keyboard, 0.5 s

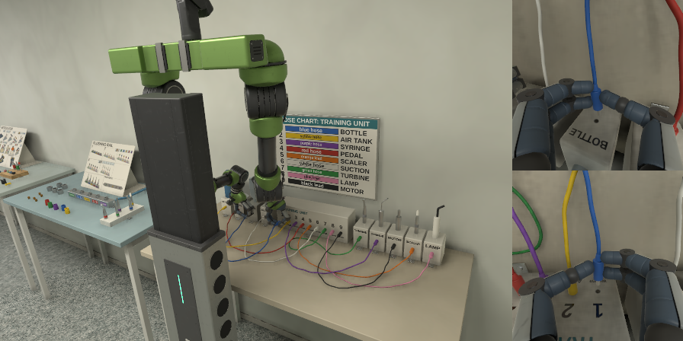R 38 822 1526, 0 100 -1, -87 0 49, 7, tips 0 -12 129, 12 12 130, -12 13 130. L -113 822 1625, 31 93 -21, -72 38 58, 6, tips 0 11 128, 12 -13 130, -12 -12 131. Base. Camera 866, -3 33 94, 100 8 0

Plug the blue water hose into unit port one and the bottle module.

R> x7 thumb 0 -1 1 index 0 1 1 middle 0 1 1 L> x6 index 0 1 0
